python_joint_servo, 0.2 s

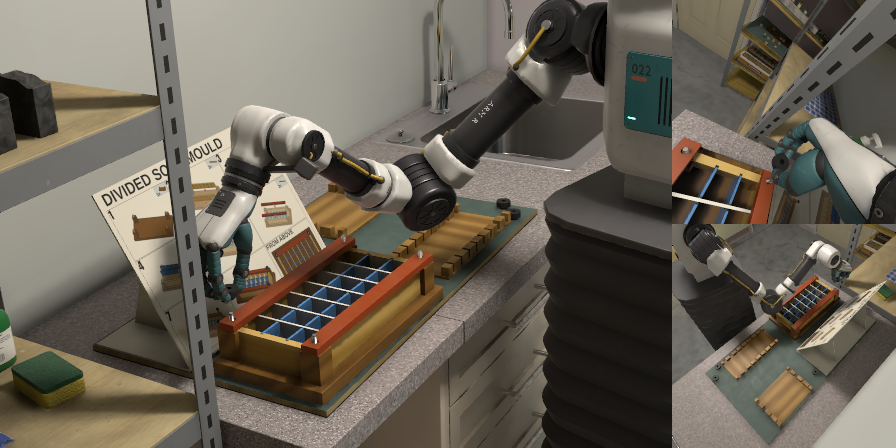R joints 27 31 102 33 -89 1, 534 -375 156, 0 0 -100, 100 10 0, 18, tips 15 30 124, 24 62 126, 6 63 125, -10 43 56, -22 42 51. Torso joints 451. Base. Camera 1320 733 815, -61 -69 -39, -73 68 -6
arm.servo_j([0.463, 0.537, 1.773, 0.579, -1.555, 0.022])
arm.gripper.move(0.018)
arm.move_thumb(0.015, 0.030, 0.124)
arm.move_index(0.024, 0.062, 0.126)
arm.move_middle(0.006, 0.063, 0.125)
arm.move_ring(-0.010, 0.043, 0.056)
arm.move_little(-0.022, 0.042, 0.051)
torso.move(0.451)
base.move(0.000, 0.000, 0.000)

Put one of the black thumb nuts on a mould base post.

arm.servo_j([0.466, 0.587, 1.742, 0.722, -1.533, -0.111])
arm.gripper.move(0.003)
arm.move_thumb(0.017, 0.045, 0.120)
arm.move_index(0.023, 0.053, 0.123)
arm.move_middle(0.006, 0.056, 0.122)
arm.move_little(-0.021, 0.041, 0.051)
